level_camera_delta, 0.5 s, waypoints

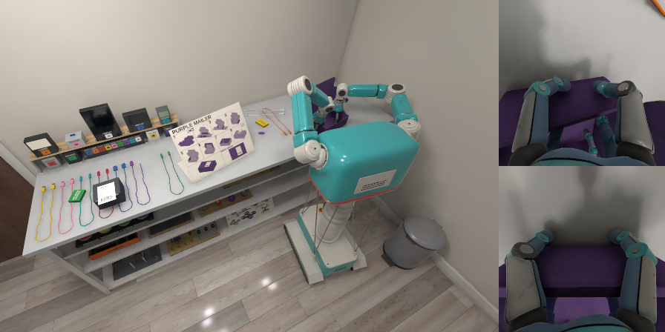R 582 957 1350, 3 100 3, -12 3 -99, 108, tips 0 -61 123, 60 0 123, 0 61 123, -61 0 123. L 414 932 1238, -12 94 33, -98 -16 8, 48, tips 0 30 122, 31 0 122, 0 -32 123, -29 0 122. Base. Camera 973, 0 73 69, 100 0 0

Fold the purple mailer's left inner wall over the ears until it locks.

R501515499502500497501t500499500i500500501m500501501r498500500 L488503511520497528502t500502501i501500500m500499500r498500500 B500500500
